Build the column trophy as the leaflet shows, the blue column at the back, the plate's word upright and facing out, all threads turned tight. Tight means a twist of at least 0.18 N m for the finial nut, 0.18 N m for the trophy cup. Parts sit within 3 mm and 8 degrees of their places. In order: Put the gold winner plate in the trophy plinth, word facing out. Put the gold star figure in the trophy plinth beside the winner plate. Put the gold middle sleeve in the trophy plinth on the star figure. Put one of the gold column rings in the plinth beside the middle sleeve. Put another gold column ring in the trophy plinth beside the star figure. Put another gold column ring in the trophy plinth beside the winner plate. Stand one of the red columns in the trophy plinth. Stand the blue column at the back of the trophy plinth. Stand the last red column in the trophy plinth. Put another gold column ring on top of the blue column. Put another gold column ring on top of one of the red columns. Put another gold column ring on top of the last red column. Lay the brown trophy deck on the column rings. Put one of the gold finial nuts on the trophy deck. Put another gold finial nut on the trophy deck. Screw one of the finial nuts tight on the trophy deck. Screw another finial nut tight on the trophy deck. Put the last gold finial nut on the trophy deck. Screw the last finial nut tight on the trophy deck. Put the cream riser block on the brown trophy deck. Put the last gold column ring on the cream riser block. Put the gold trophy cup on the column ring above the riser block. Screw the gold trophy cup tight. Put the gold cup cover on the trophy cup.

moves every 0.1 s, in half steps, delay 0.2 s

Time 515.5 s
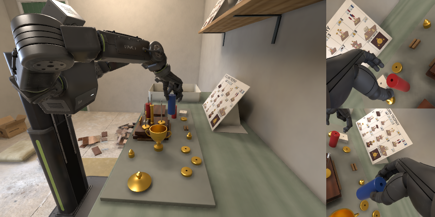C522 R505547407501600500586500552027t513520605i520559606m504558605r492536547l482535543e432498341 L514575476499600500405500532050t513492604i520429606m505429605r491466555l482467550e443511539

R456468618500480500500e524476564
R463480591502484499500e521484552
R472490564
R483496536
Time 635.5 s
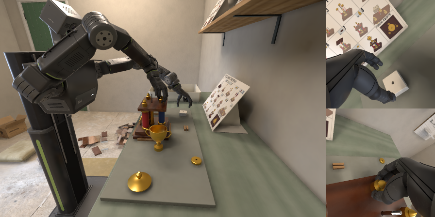C522 R494561435501600500559500419019t512523604i520555605m504554605r491536547l482535542e441486396 L531589488498600492403500523063t512499605i520423605m505423606r492466556l482467550e449521535

Rt502507498i499497499m500498499
Rt500499500i500501500m500501500
R498496499501492502500
R498496499501452502500t500499500i500502500m500502500e508502454
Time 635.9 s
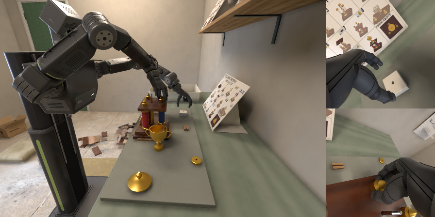C522 R494561435501600500559500419020t512522604i520555605m504555605r491536547l482535542e441486396 L531589488498600492403500523063t512499605i520423605m505423606r492466556l482467550e449521535

R498498499501408502500t500499500i500503500m500502500
R498498499501370502500t500497500i500504500m500504500e507506376
R496498499500352500500t500497500m500503500e510528350
R493498498500346500500
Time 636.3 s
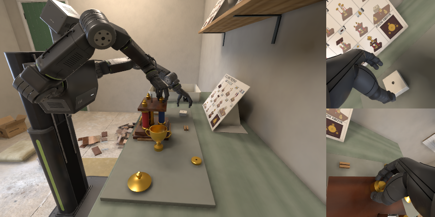C522 R495561435500600500578500437026t512520604i520558605m504557605r491536547l482535542e441485391 L531589488498600492403500523063t512499605i520423605m505423606r492466556l482467550e449521535

R494500500502344499500m500501500r500500501l500499501
R496498499502344499500i500501500m501501500r500498505l501498505
R498498499504342499500t501500500r500499504l500499503
R499496496503344497500r501498504l501498503
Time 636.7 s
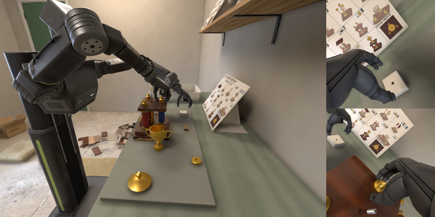C522 R494561435498600499599502513030t512517604i520560605m504560605r491536548l481535543e442490369 L531589488498600492403500523063t512499605i520423605m505423606r492466556l482467550e449521535

R501498496505348496500r501498503l501499503
R503498495506348498500
R501498498506346500500r500500502e544620510
R499498498504342501500l500500501e546596547
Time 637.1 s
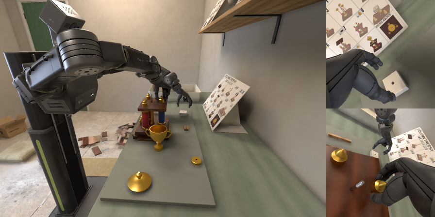C522 R494561435499600497558503581031t513517604i520561605m505561605r492533553l482532548e444503353 L531589488498600492403500523063t512499605i520423605m505423606r492466556l482467550e449521535

R496498501507346502500t500502500i500499500m500499500r500501502l500500501e547566580
R494498502507382502500t500507500i500493500m500493500
Rt500504500i500496500m500497500
Rt500506499r500500499
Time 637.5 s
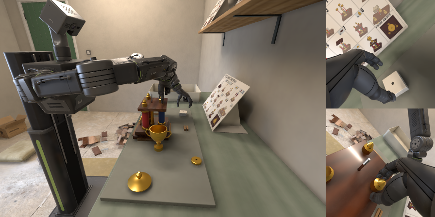C522 R495561434501600497482503598029t513519604i520560605m505560605r492534555l482532549e450518357 L531589488498600492403500523063t512499605i520423605m505423606r492466556l482467550e449521535

R496498499502494501500t501510497i499497499m500497498r500500497l500500498
R498498499500540500500t501516495i499494498m500494497e489484474
R498498499500586500500t502514496r500500497l501500498
R496498499500626500500t502515496i499492498m500493498l501501498e458432433
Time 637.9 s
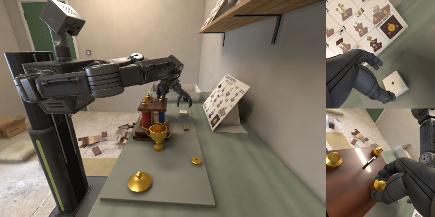C522 R494561435500600500463500593021t513523604i520557605m505556604r492534554l482533549e453521363 L531589488498600492403500523063t512499605i520423605m505423606r492466556l482467550e449521535

R496496499502644499500r499500498
R496496501504648499500r499500498l500500498
R496496501504646499500r500500498l500500498e445350528
R496496501504644499500
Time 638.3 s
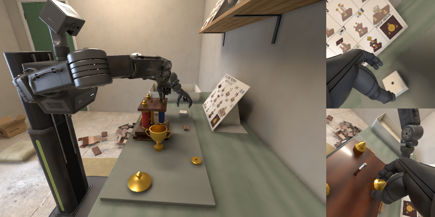C522 R494561435500600498525502597020t513524604i520556605m506555604r492534551l483533546e448513354 L531589488498600492403500523063t512499605i520423605m505423606r492466556l482467550e449521535

R496496499504646499500t502516495m499495499r500501498l500501498e461374592
R498498499501650498500e482418598
R498498501501654496500e512476588
R500496500500656494500e528506594
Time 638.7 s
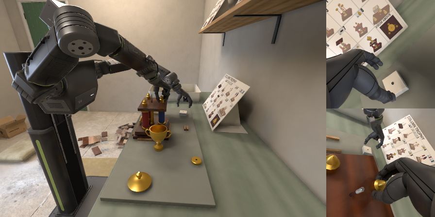C522 R494561435498600499585502553020t511524604i519556605m505556605r492534549l482534544e440490360 L531589488498600492403500523063t512499605i520423605m505423606r492466556l482467550e449521535

R500496500498658494500t504515495m500493497r500501499l500501499
R500496500499658496500e520506631
R498498501498658499500m500495498e505498652
R498498501498628499500t501508498i500497499m500498499e490492638
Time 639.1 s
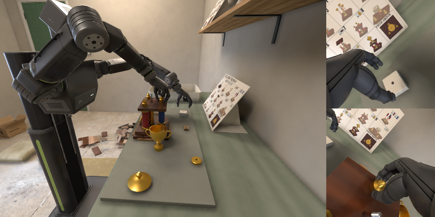C522 R494561435499600501596501474020t512523604i519555605m505555604r492535548l482535543e442487374 L531589488498600492403500523063t512499605i520423605m505423606r492466556l482467550e449521535

R496496501498584499500t500501500i500501500m500501500r500499501l500499501
Rt501500500i500502500m500502500
R498496499498514501500t501499500i500502500m500502500
R495498497498474501500t501499500i500503500m500502500e508506477
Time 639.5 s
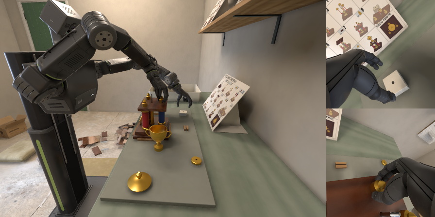C522 R494561435500600501562500421022t510522604i520556605m505556604r492535548l482534543e441486394 L531589488498600492403500523063t512499605i520423605m505423606r492466556l482467550e449521535

R498500499500426500500t501498500i500503500m500503500
R498500499500384500500i500501500m500502500
R496500499501360502500e506514364
R493498498500348500500t500499500e514546340
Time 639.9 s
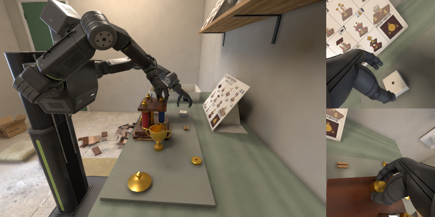C522 R495561435500600500574500433027t512519604i520559605m505559604r492534548l482534544e442486392 L531589488498600492403500523063t512499605i520423605m505423606r492466556l482467550e449521535

R494498500502344499500
R497498497502342499500i500501501m500501501r500500503l501499502
R497498497502342499500t501499500i500502501r500499503l501499504
R499498496503344497500r500499503
